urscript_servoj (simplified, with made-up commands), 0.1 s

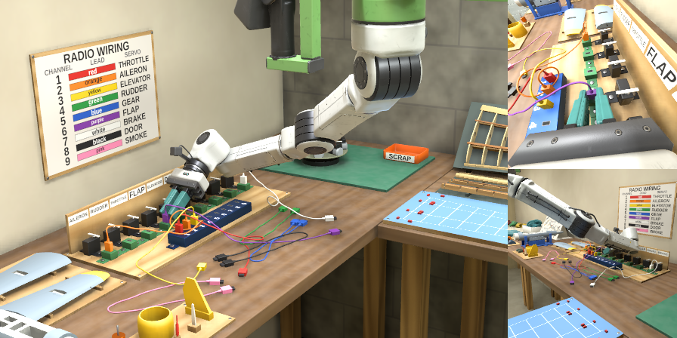R joints 36 56 -78 37 -63 79 -107, 915 50 49, -5 82 -57, 100 6 0, 17. Torso joints 508. Base. Camera -406 1360 756, 59 -74 -31, -79 -61 -3
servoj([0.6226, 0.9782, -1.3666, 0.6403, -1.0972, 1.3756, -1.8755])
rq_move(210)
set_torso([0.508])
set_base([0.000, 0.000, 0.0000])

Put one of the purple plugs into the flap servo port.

servoj([0.6205, 0.9782, -1.3646, 0.6366, -1.0927, 1.3813, -1.8780])
rq_move(180)
